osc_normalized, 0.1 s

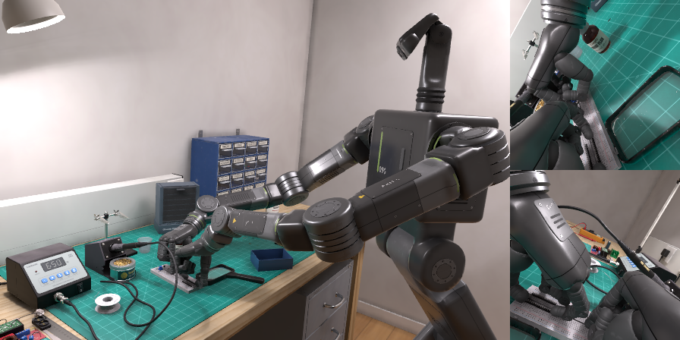R 610 -123 19, 13 43 -89, 73 56 38, 0, tips 21 44 80, 17 47 124, 6 44 74, -10 40 66, -22 38 60. L 560 -66 6, 16 14 -98, -66 76 1, 19, tips 17 -23 107, 17 -70 107, 6 -44 66, -10 -42 59, -21 -41 53. Camera 574 897 502, -17 -97 -18, -99 16 7

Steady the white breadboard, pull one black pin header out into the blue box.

[0.000, 0.000, 0.000, 0.000, 0.000, 0.000, 1.00, 0.000, 0.000, 0.000, 0.000, 0.000, 0.000, 0.000, 0.000, 0.000, 0.000, 0.000, 0.000, 0.000, 0.000, 0.000, 0.000, 0.000, 0.000, 0.000, 0.000, 0.000, 0.90, 0.000, -0.006, 0.000, 0.006, 0.000, 0.000, 0.000, -0.008, -0.004, 0.000, 0.000, 0.000, 0.002, -0.002, -0.006]
